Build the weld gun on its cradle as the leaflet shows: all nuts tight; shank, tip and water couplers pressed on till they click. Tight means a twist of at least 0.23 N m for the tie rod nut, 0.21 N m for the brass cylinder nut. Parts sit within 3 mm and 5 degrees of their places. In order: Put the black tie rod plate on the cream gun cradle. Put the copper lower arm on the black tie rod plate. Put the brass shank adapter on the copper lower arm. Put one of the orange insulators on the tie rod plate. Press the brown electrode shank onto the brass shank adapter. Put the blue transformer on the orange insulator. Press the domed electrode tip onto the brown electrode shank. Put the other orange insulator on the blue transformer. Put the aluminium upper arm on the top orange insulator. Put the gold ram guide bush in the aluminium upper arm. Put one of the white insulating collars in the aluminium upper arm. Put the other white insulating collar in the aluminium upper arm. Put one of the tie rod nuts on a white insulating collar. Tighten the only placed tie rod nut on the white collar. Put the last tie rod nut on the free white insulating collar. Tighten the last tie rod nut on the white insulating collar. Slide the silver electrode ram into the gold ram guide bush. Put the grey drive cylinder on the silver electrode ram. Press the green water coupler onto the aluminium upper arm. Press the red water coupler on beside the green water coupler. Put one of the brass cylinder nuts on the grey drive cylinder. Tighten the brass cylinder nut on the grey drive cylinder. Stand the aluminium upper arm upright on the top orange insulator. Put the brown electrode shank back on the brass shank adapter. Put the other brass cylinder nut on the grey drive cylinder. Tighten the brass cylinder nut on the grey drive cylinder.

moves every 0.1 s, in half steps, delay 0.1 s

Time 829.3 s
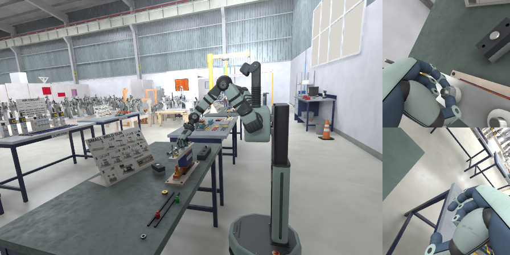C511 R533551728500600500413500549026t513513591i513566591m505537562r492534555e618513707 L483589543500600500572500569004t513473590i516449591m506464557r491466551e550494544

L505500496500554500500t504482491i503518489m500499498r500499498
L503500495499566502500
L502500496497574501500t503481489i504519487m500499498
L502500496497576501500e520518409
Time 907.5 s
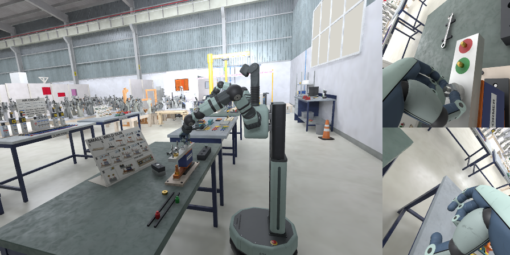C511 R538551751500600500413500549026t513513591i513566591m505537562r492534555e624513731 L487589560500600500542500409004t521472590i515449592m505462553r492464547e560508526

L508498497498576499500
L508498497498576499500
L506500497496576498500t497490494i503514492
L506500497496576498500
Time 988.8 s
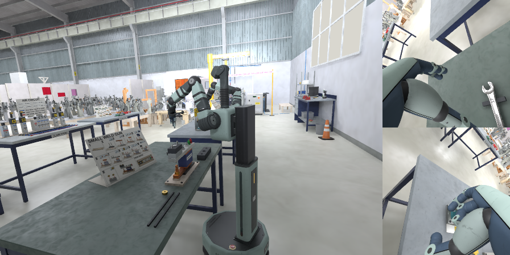C511 R532551766500600500435500576026t513513591i513566591m505537562r492534555e605513718 L460575660500600501513501401081t513511603i520411604m505410605r492466555e508488601

L440536473500466500500t500493502i500505501m500505500
L421546470501456498500t500491501i500508501m500508500
L414550467501452498500t500490500i500509500m500510500
L413552464500450500500t499490500i500510500m500511500
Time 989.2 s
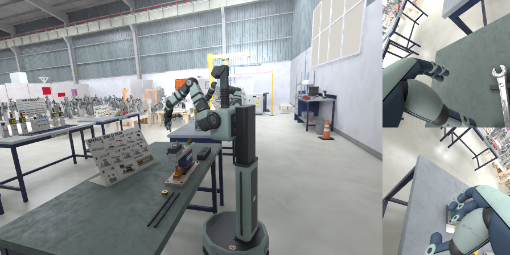C511 R532551766500600500435500576026t513513591i513566591m505537562r492534555e605513718 L447583655501600500537500407072t513502605i520418606m505417605r492466555e502491603

R502498496 L414550462501450503500t499490500i500510500m500511500
L414550462502450501500t500490500i500510500m500511500
L414552462500450500500t500496500i500504500m500505500
L413552464500450500500t500497500i500504500m500505500
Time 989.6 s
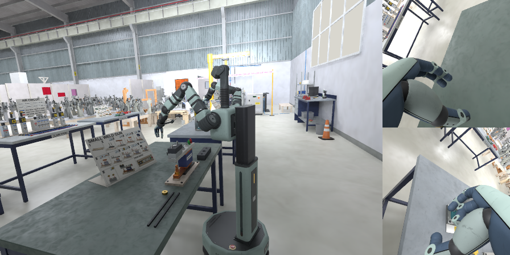C511 R532551766500600500435500576026t513513591i513566591m505537562r492534555e605513718 L428595647501600501569500428047t513490605i520431606m505431605r492466555e492497607

L411552463500450500500t500497500
L411552463499452502500t501483497i499509499m500509498r500500498
L413552464499452502500t500500499i500501500m500501500r500500501
L416550466502450501500t500503500m500498500r500500501
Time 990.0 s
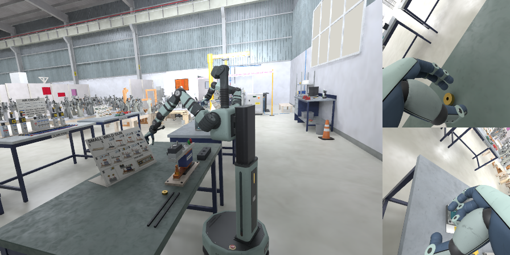C511 R531551766500600500435500576026t513513591i513566591m505537562r492534555e605513718 L408607640500600500591500458031t513481604i519437605m505437605r492466554e481508611

L418548467502452501500
L430542470500460500500
L445532476499468502500
L471516487499482502500
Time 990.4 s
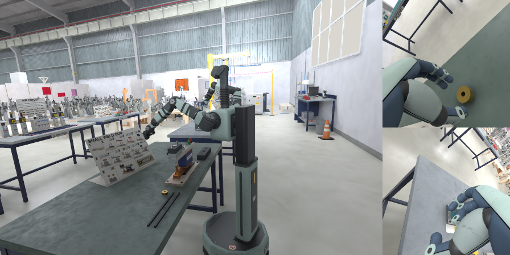C511 R531551766500600500435500576026t513513591i513566591m505537562r492534555e605513718 L391617633501600500600499490041t513487604i520434606m505434605r492466556e471521613

hold
hold
hold
L501500498
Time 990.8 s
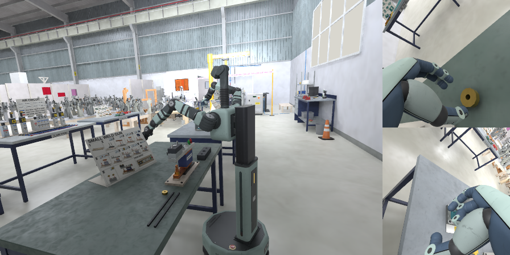C511 R532551766500600500435500576026t513513591i513566591m505537562r492534555e605513718 L389618632500600500600500495041t513487604i520434606m505434605r492466556e469525613

hold
L499502497
L498502499
hold
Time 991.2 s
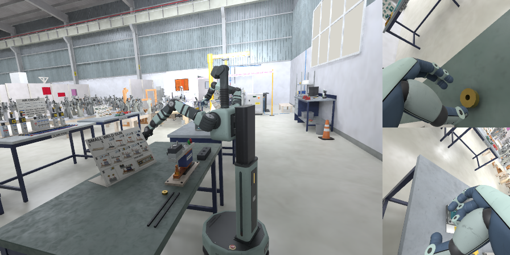C511 R531551766500600500435500576026t513513591i513566591m505537562r492534555e605513718 L389618632500600500600500495041t513487604i520434606m505434605r492466556e469525613

hold
hold
L505516503
L508530506
L507524504
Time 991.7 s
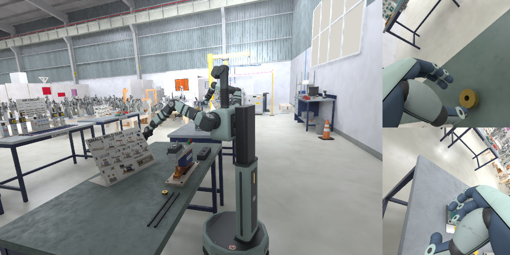C511 R532551766500600500435500576026t513513591i513566591m505537562r492534555e605513718 L389620633500600500600500495041t513487604i520434606m505434605r492466556e468527614

L503510499
L502510496
L502516496t500498500i500502500m500501500
L499514497t500495500i500505500m500505500
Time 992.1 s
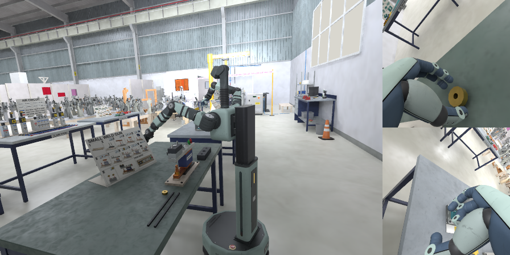C511 R532551766500600500435500576026t513513591i513566591m505537562r492534555e605513718 L390624634500600500600500495041t513487604i520434606m505434605r492466556e468529614

L499506497t500495500i500506500
Lt500495500i500506500m500505500
Lt500496500i500506500m500505500
Lt500496500i500506500m500505500
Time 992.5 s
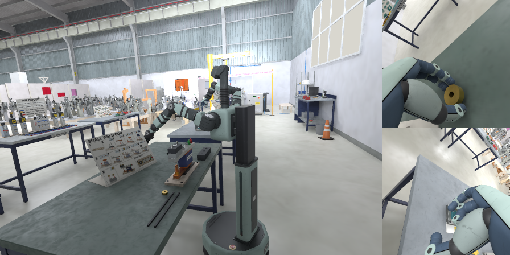C511 R531551766500600500435500576026t513513591i513566591m505537562r492534555e605513718 L390626634500600500600500495030t513482604i520440606m505439605r492466556e467531615

Lt500496500i500506500m500505500
Lt500501500i500501500m500505500
Lt500498499i500503499m500501500
Lt501492498i499505498m500501499r500500499
